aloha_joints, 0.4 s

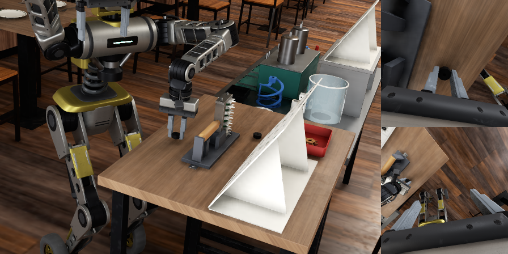R joints 152 25 -137 59 -39 110 -161, 445 -260 365, 0 0 -100, 0 -100 0, 110. L joints 104 10 -106 83 -74 78 18, 459 -3 27, 0 0 -100, -78 -63 0, 26. Torso joints 318. Base. Camera 1616 -908 741, -70 58 -42, 60 79 10
[1.817, 0.175, -1.856, 1.443, -1.295, 1.368, 0.317, 0.23, 2.658, 0.437, -2.386, 1.024, -0.682, 1.926, -2.803, 1.00, 0.318, 0.000, 0.000, 0.000]

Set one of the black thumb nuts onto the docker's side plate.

[1.967, 0.175, -1.827, 1.402, -1.157, 1.466, 0.923, 0.13, 2.658, 0.437, -2.386, 1.023, -0.682, 1.926, -2.803, 1.00, 0.318, 0.000, 0.000, 0.000]
